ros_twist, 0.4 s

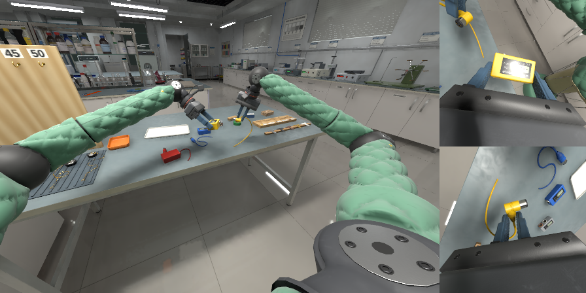R 703 -550 149, 30 16 -94, 72 61 33, 16. L 674 -358 168, -58 -52 -63, -75 65 15, 80. Camera 138 -56 419, 72 -46 -52, -54 -84 0

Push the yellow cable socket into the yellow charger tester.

right_twist: {linear: {x: -0.092, y: 0.028, z: 0.041}, angular: {x: -0.10, y: -0.31, z: 0.89}}
right_gripper: {position: 0.000}
left_twist: {linear: {x: 0.000, y: 0.002, z: 0.001}, angular: {x: 0.00, y: 0.00, z: 0.00}}
left_gripper: {position: 0.070}
